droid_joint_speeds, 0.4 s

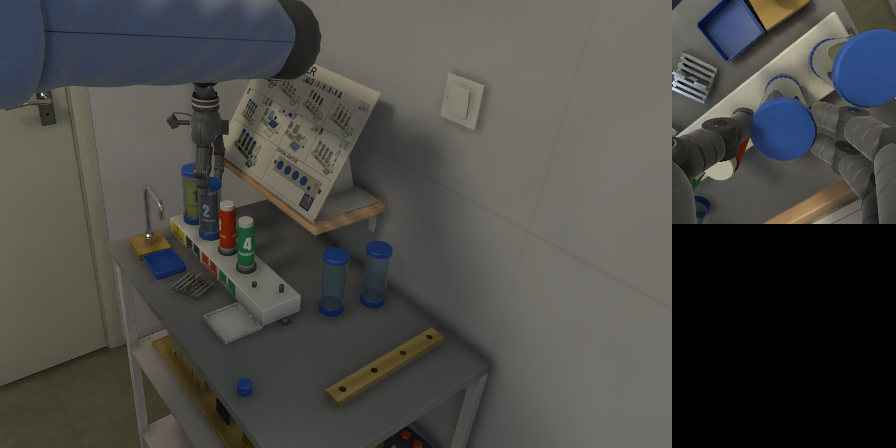R joints 80 14 -93 65 -81 -7 121, 903 -22 196, 0 0 -100, 94 34 0, 48, tips 0 -38 176, 15 31 178, -15 34 178. Torso joints 917. Base. Camera -124 -708 814, 81 28 -51, 37 -92 8

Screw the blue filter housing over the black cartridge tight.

[0.07, 0.00, -0.15, 0.03, 0.09, 0.12, 0.07, 0.66, 0.000, -0.058, 0.015, 0.000, 0.035, 0.008, 0.000, 0.050, 0.011, 0.000, 0.000, 0.000, 0.000]
